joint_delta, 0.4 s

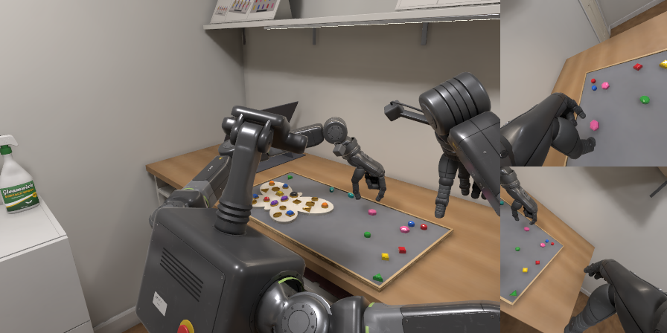R joints 151 60 -68 110 -80 112 -128, 436 -277 244, 0 0 -100, 100 0 0, 96, tips 15 -12 123, 21 106 124, 4 106 125, -13 107 122, -28 104 102. L joints 125 26 -84 75 102 -68 -6, 659 42 66, -1 1 -100, -56 83 1, 25, tips 15 -19 124, 15 -75 126, 6 -44 74, -10 -40 66, -21 -39 60. Torso joints 70. Base. Camera -215 -515 561, 58 73 -36, 77 -63 -6

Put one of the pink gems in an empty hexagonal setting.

L489484479503469534549500t500500500i500500500m499500500r500500500l500500500
